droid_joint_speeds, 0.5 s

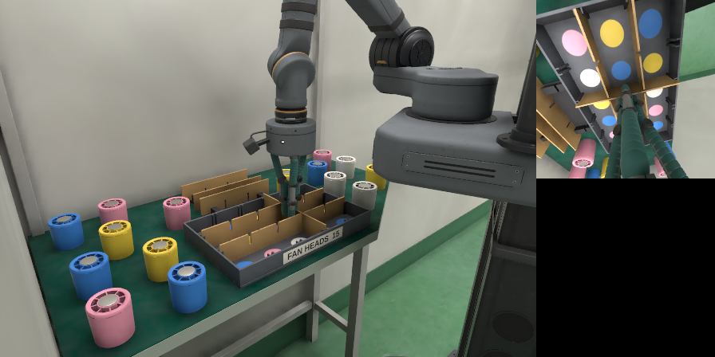R joints 40 -96 38 135 0 9 133, 330 122 42, 0 0 -100, -99 -15 0, 7. Torso joints 781. Base. Camera 10 747 389, 48 -80 -36, -86 -51 -1

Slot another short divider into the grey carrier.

[0.00, 0.00, 0.00, 0.00, 0.01, 0.00, -0.01, 0.82, 0.000, 0.000, 0.000, 0.000]
